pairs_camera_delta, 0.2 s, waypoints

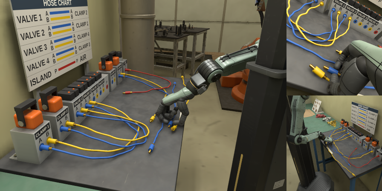R 110 119 911, -7 97 23, -93 -14 34, 5, tips 22 39 127, 24 74 130, 8 52 90, -13 48 80. Base. Camera 462, 0 -92 -39

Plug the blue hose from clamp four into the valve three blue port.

position x=+2 y=+5 z=+2 rotation rx=+0.1 ry=+0.1 rz=-0.4 grip=+2 thumb thumb_x=+0 thumb_y=-3 thumb_z=+2 index index_x=+0 index_y=-5 index_z=+1 middle middle_x=-1 middle_y=+0 middle_z=+0 ring ring_x=+0 ring_y=+0 ring_z=+0 | base forward=+0 left=+0 turn_left=+0.0
